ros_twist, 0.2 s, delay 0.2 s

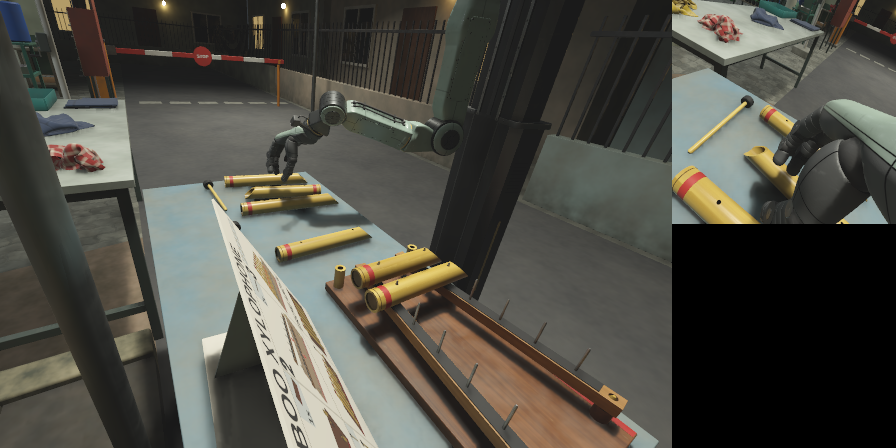R 541 -92 116, 27 7 -96, 44 -89 6, 42, tips 19 26 149, 31 87 150, 8 87 150, -13 48 79. Base. Camera 618 862 463, -24 -85 -48, -97 23 9

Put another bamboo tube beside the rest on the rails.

twist: {linear: {x: -0.045, y: -0.114, z: -0.091}, angular: {x: 0.25, y: -0.02, z: -0.59}}
gripper: {position: 0.043}
thumb: {thumb_x: 0.000, thumb_y: 0.000, thumb_z: 0.000}
index: {index_x: 0.000, index_y: 0.000, index_z: 0.000}
middle: {middle_x: 0.000, middle_y: 0.000, middle_z: 0.000}
ring: {ring_x: 0.000, ring_y: 0.000, ring_z: 0.000}
cmd_vel: {linear: {x: 0.000, y: 0.000}, angular: {z: 0.00}}
